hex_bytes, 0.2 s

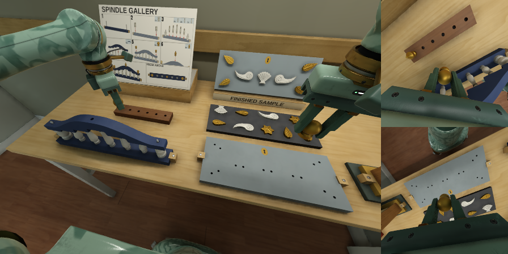R 254 225 184, 1 100 -1, -92 1 38, 29. L -250 314 374, 0 100 0, 55 0 -84, 29. Base. Head 13 50. Camera 450, 0 76 64, 100 0 0

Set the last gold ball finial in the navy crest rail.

8739B085D7FC7F6641FFF63A7457B380780363ED41800800800800800
